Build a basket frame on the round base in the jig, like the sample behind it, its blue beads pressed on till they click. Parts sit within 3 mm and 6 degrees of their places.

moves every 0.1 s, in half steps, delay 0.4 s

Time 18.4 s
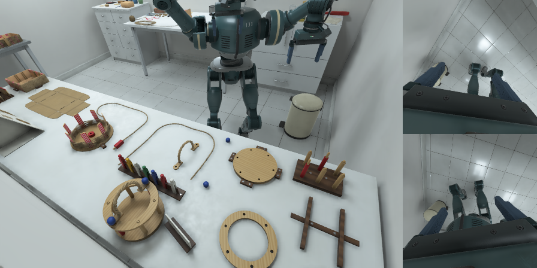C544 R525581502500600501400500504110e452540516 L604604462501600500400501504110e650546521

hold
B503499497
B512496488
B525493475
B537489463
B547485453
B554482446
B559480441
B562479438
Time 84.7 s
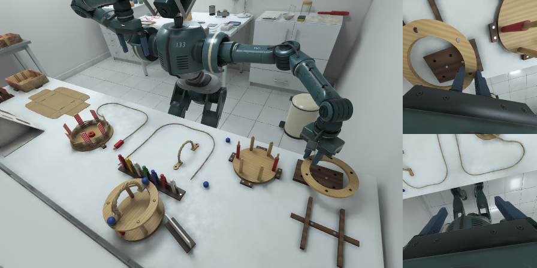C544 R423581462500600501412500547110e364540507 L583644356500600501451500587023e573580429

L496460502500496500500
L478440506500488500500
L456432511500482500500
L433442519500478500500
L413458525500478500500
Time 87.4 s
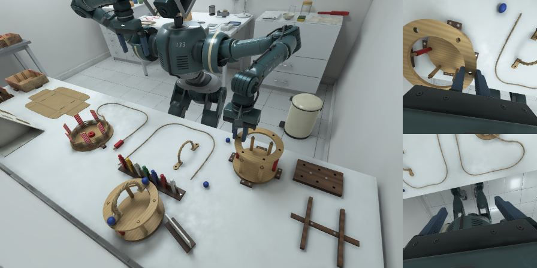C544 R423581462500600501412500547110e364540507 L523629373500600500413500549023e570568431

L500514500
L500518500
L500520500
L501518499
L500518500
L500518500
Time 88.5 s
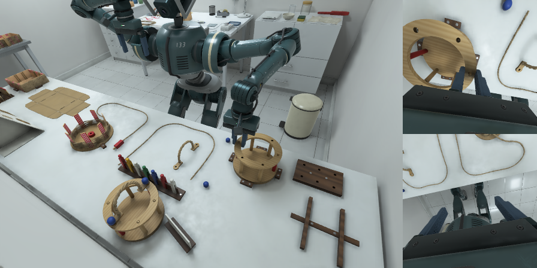C544 R423581462500600501412500547110e364540507 L523637372500600500413500549023e570569430

hold
L500502500500500500517
hold
hold
hold
L500490500500500500496
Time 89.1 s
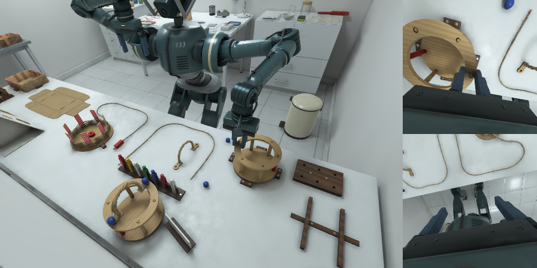C544 R423581462500600501412500547110e364540507 L523638372500600500413500549028e570570430

L500474500
L490454502
L470438505500504500500
L448442509
L424458513500504500500
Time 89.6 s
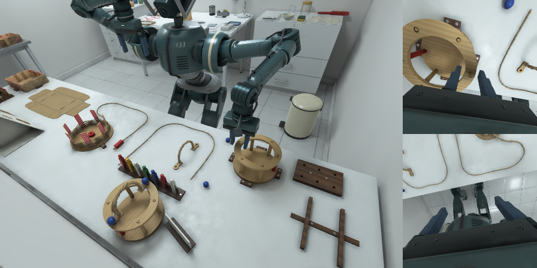C544 R423581462500600501412500547110e364540507 L523637373500600501413500549036e570570430

L407478517500506500500
L403494518500506500500
L403504518500504500500
L403510518500504500500
L401514517500506500500
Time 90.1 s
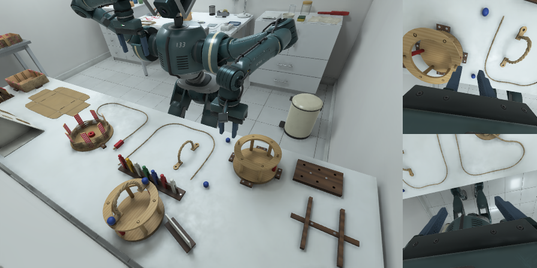C544 R423581462500600501412500547110e364540507 L511624375500600500414500551036e564561429

L401516517500506503500
L410522517500504503500e441508466
L418530516500504500500e445516468
L438536510500504500500
L465536505
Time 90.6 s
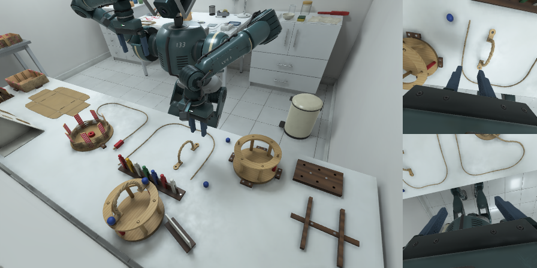C544 R423581462500600501412500547110e364540507 L485626380501600500417501556036e546552421

L487526502
L497514500
hold
hold
hold
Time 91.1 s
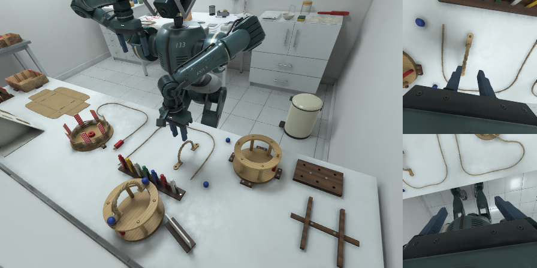C544 R423581462500600501412500547110e364540507 L469634383501600500419501558036e532554414

L510508495
L517518491499502501500
L518528490
L515532490
L510532495
L504526498
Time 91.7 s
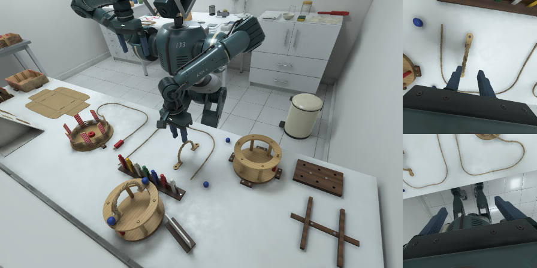C544 R423581462500600501412500547110e364540507 L469636382501600500419501558036e532555414

L501516499
hold
L500500500
L500500500500500500464
L500500500
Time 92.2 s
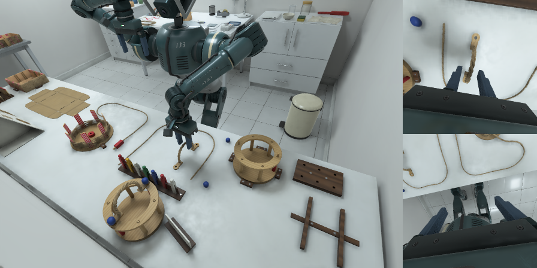C544 R423581462500600501412500547110e364540507 L472644381500600500419500559036e534559412

hold
hold
hold
hold
L500496500
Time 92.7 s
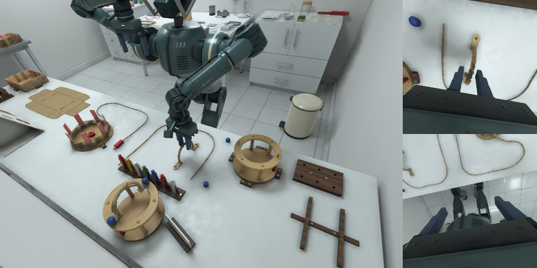C544 R423581462500600501412500547110e364540507 L472644380500600500419500559024e534559412

L500480500500502500500
L503460500500508500500
L507440498500520500500
L514430497500530500500
L525428494500536500500
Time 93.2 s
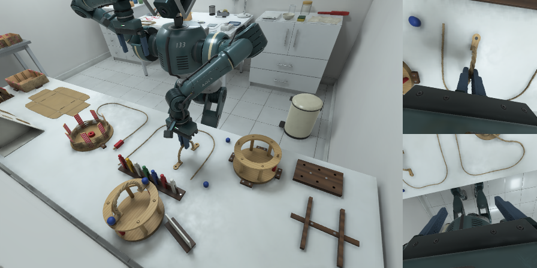C544 R423581462500600501412500547110e364540507 L472644381500600500419500559009e534559412

L535434492500538500500
L546442489500538500500
L555448486500536500500
L562456484501536499500
L567462484501538499500
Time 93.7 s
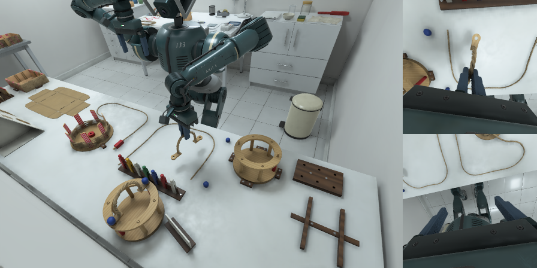C544 R423581462500600501412500547110e364540507 L475629380500600500433500574009e539555416

L569470482500538500500
L572474482500538500500
L572478482499538499500
L572480482499536499500
L573484481499536499500
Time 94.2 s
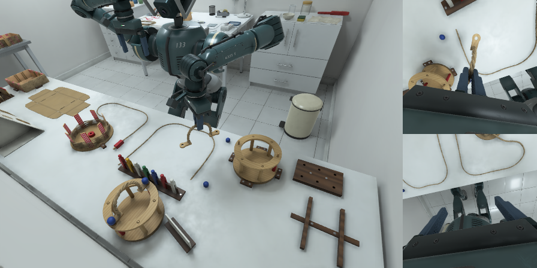C544 R423581462500600501412500547110e364540507 L490616376500600500461500592009e551557421

L573484481500538500500
L574486482501538499500
L574486482500538500500
L576492481499538499500
L574498479499536499500
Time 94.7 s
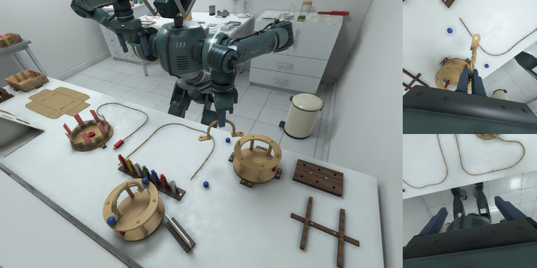C544 R423581462500600501412500547110e364540507 L509610371499600500495500600009e561562425

L570512481499536499500
L563524483500536500500
L542534490500528500500
L520536497499520499500
L504524498
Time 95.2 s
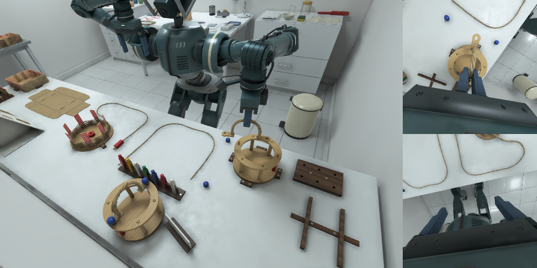C544 R423581462500600501412500547110e364540507 L529607366500600500529500596009e568568429

hold
hold
L500500500
hold
L500504500
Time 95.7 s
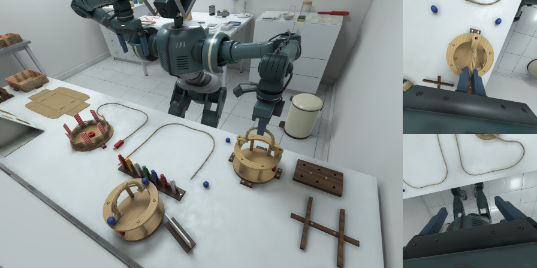C544 R423581462500600501412500547110e364540507 L539614364500600500549500587009e571573430

L499506501500498500500
hold
L500502500
hold
hold
L500502500
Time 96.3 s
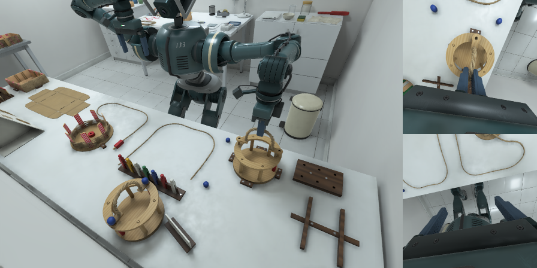C544 R423581462500600501412500547110e364540507 L538615364500600500548500587009e572574430

L499504499
L499510499
L500514500
L500518500
L500518500
L500516500
L500514500
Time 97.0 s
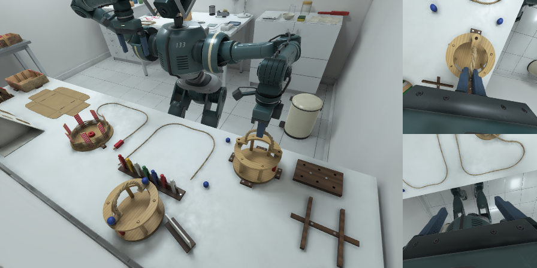C544 R423581462500600501412500547110e364540507 L538617364500600500548500588009e572574430

L500508500
hold
hold
hold
L500500500500498500521
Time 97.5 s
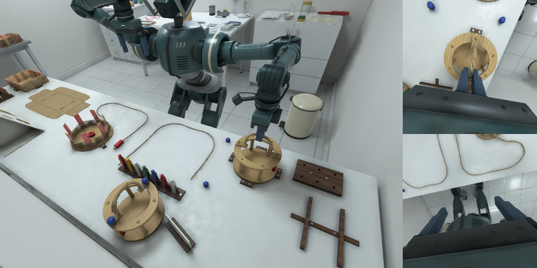C544 R423581462500600501412500547110e364540507 L538621364500600500548500588009e572576430

hold
hold
hold
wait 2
L500490500500502500500
L500470500499506499500
